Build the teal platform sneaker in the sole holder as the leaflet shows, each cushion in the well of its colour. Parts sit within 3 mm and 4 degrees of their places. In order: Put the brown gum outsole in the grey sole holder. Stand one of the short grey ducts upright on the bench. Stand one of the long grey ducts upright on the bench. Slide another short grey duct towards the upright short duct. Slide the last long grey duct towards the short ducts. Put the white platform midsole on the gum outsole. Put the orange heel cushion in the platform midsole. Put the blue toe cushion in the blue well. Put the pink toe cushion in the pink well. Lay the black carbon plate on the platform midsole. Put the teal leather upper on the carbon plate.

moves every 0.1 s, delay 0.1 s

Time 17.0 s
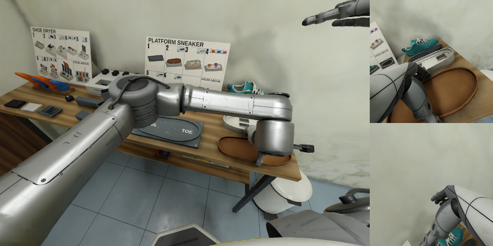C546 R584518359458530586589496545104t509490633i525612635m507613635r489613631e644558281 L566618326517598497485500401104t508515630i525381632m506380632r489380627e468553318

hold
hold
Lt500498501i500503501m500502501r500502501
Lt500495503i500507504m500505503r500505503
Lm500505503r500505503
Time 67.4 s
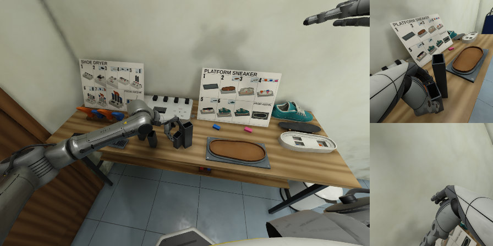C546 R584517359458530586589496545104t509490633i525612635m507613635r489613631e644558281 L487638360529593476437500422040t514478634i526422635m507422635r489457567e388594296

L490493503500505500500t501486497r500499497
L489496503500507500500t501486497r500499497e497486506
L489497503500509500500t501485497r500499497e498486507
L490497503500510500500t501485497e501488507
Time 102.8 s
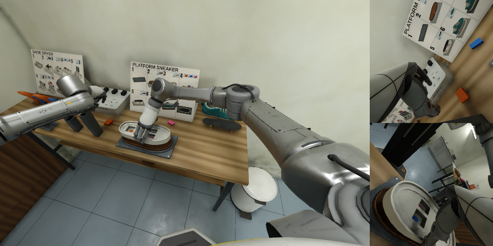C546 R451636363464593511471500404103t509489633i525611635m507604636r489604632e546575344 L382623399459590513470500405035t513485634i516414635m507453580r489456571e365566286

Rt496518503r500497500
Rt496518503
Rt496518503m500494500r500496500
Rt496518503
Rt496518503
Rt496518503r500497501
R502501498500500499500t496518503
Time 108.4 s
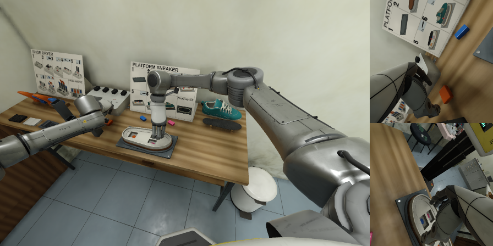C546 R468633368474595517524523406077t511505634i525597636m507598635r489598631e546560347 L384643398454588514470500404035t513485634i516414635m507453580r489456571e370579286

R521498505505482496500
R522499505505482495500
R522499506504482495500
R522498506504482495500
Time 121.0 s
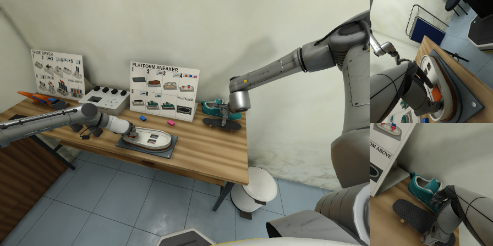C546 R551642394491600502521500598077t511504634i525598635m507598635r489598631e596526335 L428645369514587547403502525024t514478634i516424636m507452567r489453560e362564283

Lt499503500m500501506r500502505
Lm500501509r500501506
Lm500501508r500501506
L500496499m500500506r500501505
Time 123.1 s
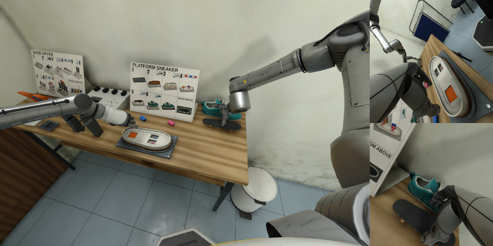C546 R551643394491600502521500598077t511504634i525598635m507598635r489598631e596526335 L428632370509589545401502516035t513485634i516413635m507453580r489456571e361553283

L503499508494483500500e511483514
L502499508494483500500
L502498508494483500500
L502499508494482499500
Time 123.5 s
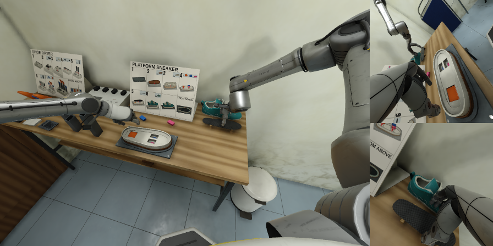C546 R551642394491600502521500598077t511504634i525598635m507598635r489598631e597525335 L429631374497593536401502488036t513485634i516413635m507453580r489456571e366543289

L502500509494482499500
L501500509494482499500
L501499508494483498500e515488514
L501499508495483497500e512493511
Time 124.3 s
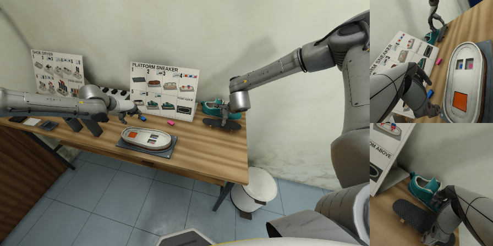C546 R551642394491600502521500598077t511504634i525598635m507598635r489598631e596526335 L429632381490598515419501442036t513485634i516413635m507453580r489456571e373537296

L501499508496483496500
L500499508496483495500
L500499508497483495500
L500500508497482495500
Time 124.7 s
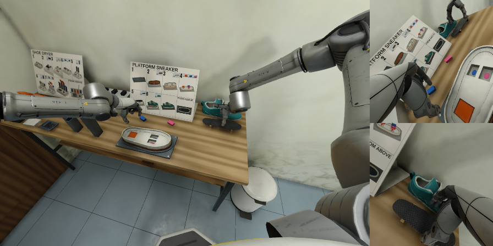C546 R551642394491600502521500598077t511504634i525598635m507598635r489598631e596526335 L430633385495600505439500421036t513485634i516413635m507453580r489456571e373545296

L500499508497482494500
L500499507498483494500
L500499508498483494500
L500500508498483494500
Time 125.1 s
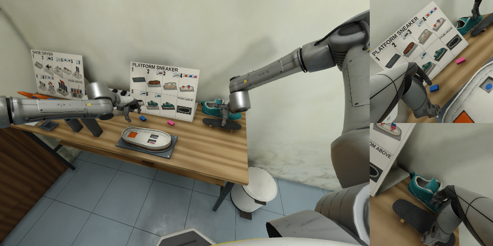C546 R551642394491600502521500598077t511504634i525598635m507598635r489598631e596526335 L430633389503600500462501407036t513485634i516413635m507453580r489456571e373551297

L500499507499483494500
L500499507499483494500e504513503
L500500507499483494500e505512503
L500501507500482494500e505514503
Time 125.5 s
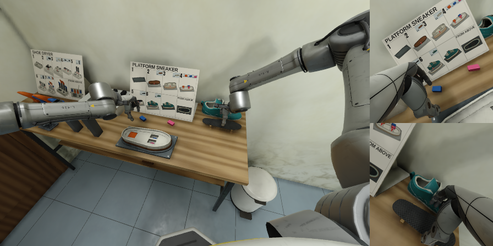C546 R551642394491600502521500598077t511504634i525598635m507598635r489598631e596526335 L431632392511599499484500401036t513485634i516413635m507453580r489456571e374555297

L500501507501482494500
L499503506501483493500
L500502507501483493500
L500504506501483494500
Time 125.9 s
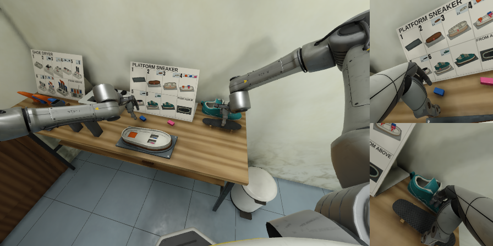C546 R551642394491600502521500598077t511504634i525598635m507598635r489598631e596526335 L431633396521598503510500401036t513485634i516413635m507453580r489456571e375561297

L500505506502483494500
L500505506503483494500
L500506506503482494500
L500507506503482494500e511518504
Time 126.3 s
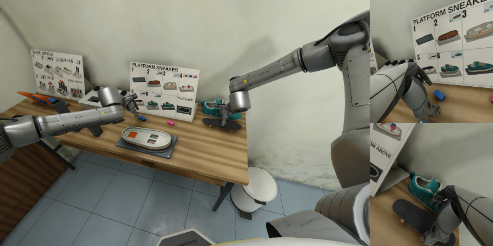C546 R551642394491600502521500598077t511504634i525598635m507598635r489598631e596526335 L431635400528595511535500406036t513485634i516413635m507453580r489456571e377569297

L501508506503483495500
L501508506504483495500
L501508506504484495500
L501509504504486496500
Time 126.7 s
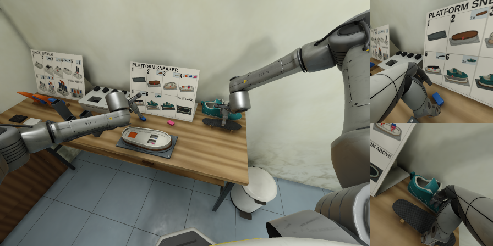C546 R551642394491600502521500598077t511504634i525598635m507598635r489598631e596526335 L432639404532592523559500419036t513485634i516413635m507453580r489456571e381577298

L501507504504487497500
L501506502503490498500
L500503502502493499500
L500502500
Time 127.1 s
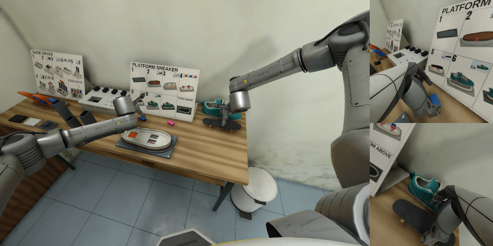C546 R551642394491600502521500598077t511504634i525598635m507598635r489598631e596526335 L432642406531589534574500432036t513485634i516413635m507453580r489456571e386585298

hold
hold
hold
L500506499500499499500t500501500i500499500
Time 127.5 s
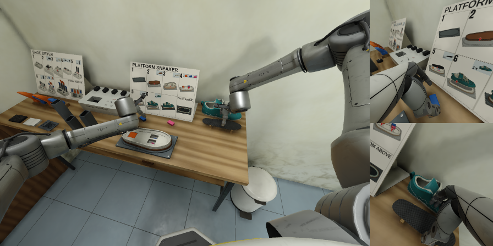C546 R551642394491600502521500598077t511504634i525598635m507598635r489598631e596526335 L432643407531589535575500434036t513485634i516413635m507453580r489456571e386585298

L500514499500498499500
L500518499t500501500e508509501
L500517499e507508500
L499513498e506507500
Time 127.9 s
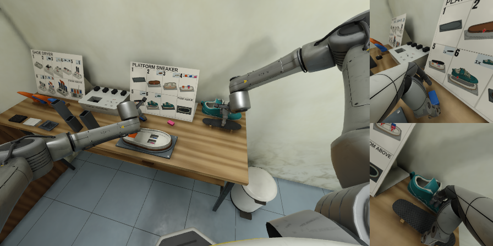C546 R551642394491600502521500598077t511504634i525598635m507598635r489598631e596526335 L432649407531588535576500435037t513486634i516412635m507453580r489456571e388588298

L499509498
L499504499
L500501499
hold
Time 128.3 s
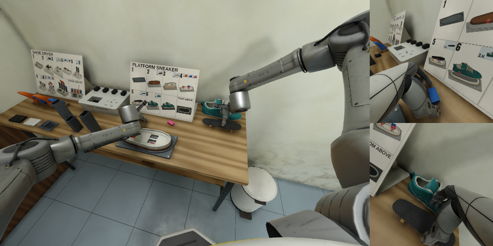C546 R551642394491600502521500598077t511504634i525598635m507598635r489598631e596526335 L432653407531588535576500435037t513486634i516412635m507453580r489456571e389590298

hold
Li500502500
Lt500497500i500505500
hold
Li500505500
Lt500498500i500505500
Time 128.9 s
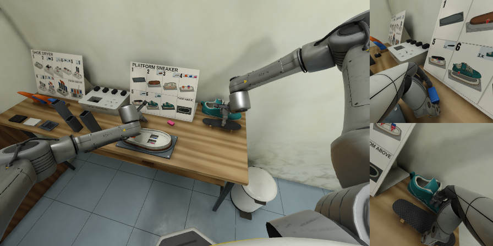C546 R551642394491600502521500598077t511504634i525598635m507598635r489598631e596526335 L432653407531588535576500435033t513484634i516417635m507453580r489456571e389590298

Lt500498500i500505500
Lt500497500i500505500
Lt501496500i500505500
Lt501496500i500506500
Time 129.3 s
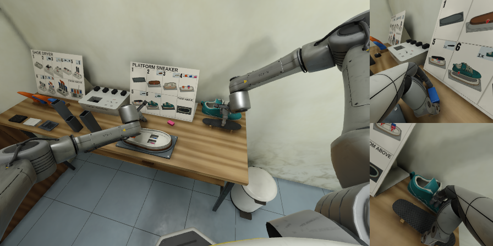C546 R551642394491600502521500598077t511504634i525598635m507598635r489598631e596526335 L432653407531588535576500435028t513482634i516422636m507453580r489456571e389590298

Lt501496500i500506500
Lt500498499i500503499
Lt500492499i501507498m500500499r500500499
Lt501487498i502511497m500500496r500500497
Lt501486498i502512497
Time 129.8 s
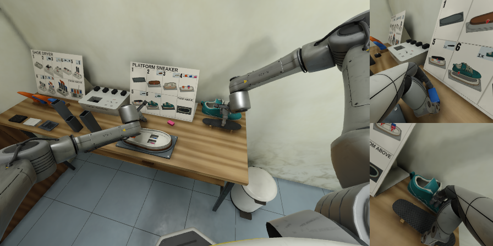C546 R551642394491600502521500598077t511504634i525598635m507598635r489598631e596526335 L432653407531588535576500435024t514480634i516426635m507453579r489456571e389590298

L500497498t501486497i501513497m500500497r500500497
L500489498500499500500t501486498m500500497r500500497
L501479496t501486498m500500497r500500497
L503468489500497500500t501487498m500500497r500500497
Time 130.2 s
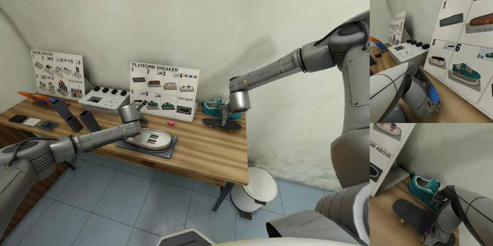C546 R551642394491600502521500598077t511504634i525598635m507598635r489598631e596526335 L432651406531588536576500435023t514479634i516426635m507453575r489456567e389590298

L507461480500495500500t501487497m500500497r500499497e488483500
L511460472500494500500t501487497m500500497r500499497e489484500
L514461466499492500500t501487497i502513497m500500497r500499497e492487500
L517469460499490500500t501487498m500499497e497495500
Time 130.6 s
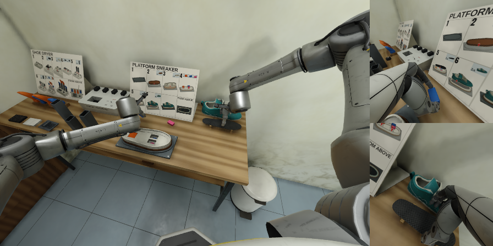C546 R551642394491600502521500598077t511504634i525598635m507598635r489598631e596526335 L436634397528588539581500441023t514479634i516426635m507453571r489455563e382583297

L520480455499489500500t500487498r500499498e502503500
L521491451499488500500t501487498e507511500
L522498449499487500500t501487498m500499499r500498499e512517501
L522506450499487500500t501486498e517523501
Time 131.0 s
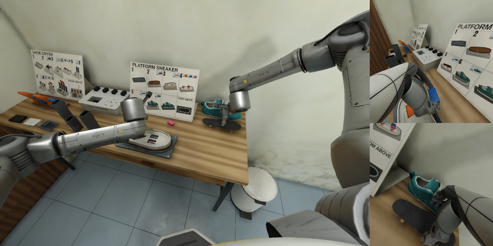C546 R551642394491600502521500598077t511504634i525598635m507598635r489598631e596526335 L444626378521588543590500456024t514479634i516426635m507452568r489454560e384587296

L521513453499488501500t501486498e520526500
L518517460499490501500t501487498e520526499
L514519467499492500500t501487498e515515501
L510517476499494500500t501487498e509498507
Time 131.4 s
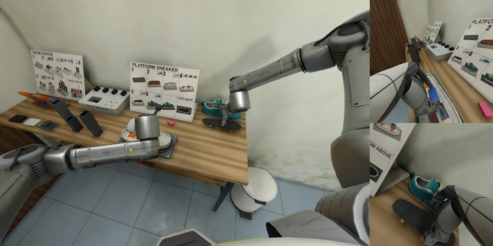C546 R551642394491600502521500598077t511504634i525598635m507598635r489598631e596526335 L451631362515588545595500469024t514479634i516426635m507451568r489453560e389595295

L507512483499495500500t500487498e505487511
L503507491t500487498e503490508
L500502496t500486498
Lt500486497
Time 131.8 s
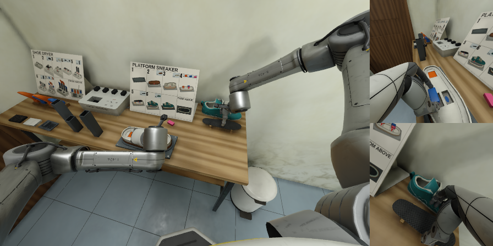C546 R551642394491600502521500598077t511504634i525598635m507598635r489598631e596526335 L454636355512588546597500476024t514479634i516426635m507451568r489453560e392593298

Lt500486497
Lt500487497
Lt500487498
L501500503t500487498
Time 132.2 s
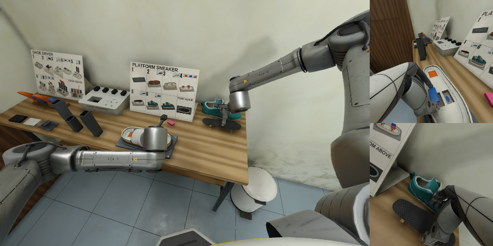C546 R551642394491600502521500598077t511504634i525598635m507598635r489598631e596526335 L454636354512588545597499476024t514479634i516426635m507451568r489453560e391592298

L502502510t500487498
L503504517t500486498
L504505522t500486498
L503507520t500486498e508495507
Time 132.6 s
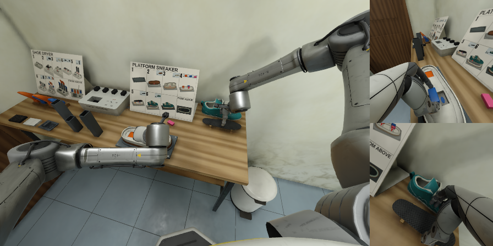C546 R551642394491600502521500598077t511504634i525598635m507598635r489598631e596526335 L456638362511588545597499476024t514479634i516426635m507451568r489453560e395592300

L502509514t500487497
L500510508501501500500t500487497
L500510502t500487497
L500508499t500487498
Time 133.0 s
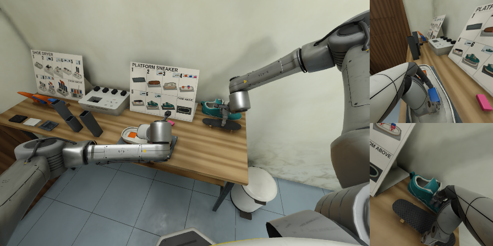C546 R550643394491600502521500598077t511504634i525598635m507598635r489598631e596526335 L456642366512588545597500476024t514479634i516426635m507451568r489453560e396592301

L500506499t500487498
L500504499t500487498
Lt500486498
L500500498t500487498
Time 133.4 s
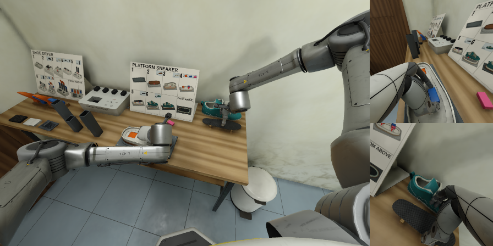C546 R551642394491600502521500598077t511504634i525598635m507598635r489598631e596526335 L457645366512588546597500476024t514479634i516426635m507451568r489453560e397593301

Lt500487498
Lt500487498
Lt500487498
Lt500487498
Lt500493499i501507499
Lt500501500i500501500
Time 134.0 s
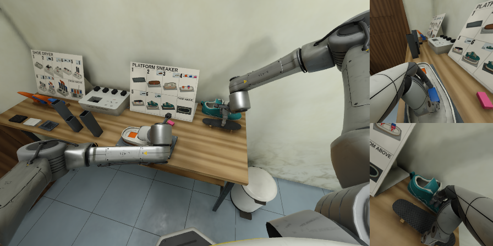C546 R551643394491600502521500598077t511504634i525598635m507598635r489598631e596526335 L457645366512588546597499476024t514478634i516425635m507451568r489453560e397594301

Li500499500
Lt500501500
Lt500501500
Lt500502500i500500499
Lt499506500i500495500m500500501
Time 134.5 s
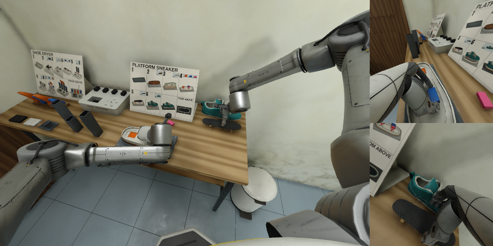C546 R551642394491600502521500598077t511504634i525598635m507598635r489598631e596526335 L457645366512588546597499476026t514479634i516423636m507451568r489453560e397594301

Lt499507500i500492500m500501506r500502505
Lt499507500
Lt499506500i500497500m500500506r500501506
L500497499m500500506r500501506
